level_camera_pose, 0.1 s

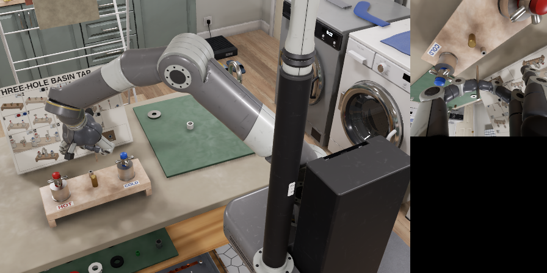R -362 892 1096, 5 91 41, -95 -8 30, 0, tips 0 -14 157, 30 98 175, 0 9 159, -30 95 176. Base. Camera 1054, -1 61 79, 100 2 0
R409723524505591541405492530000t500500500i500500500m500500500r500500500 B500500500

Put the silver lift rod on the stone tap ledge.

R407726520505591541405492530000t500510494m500484490
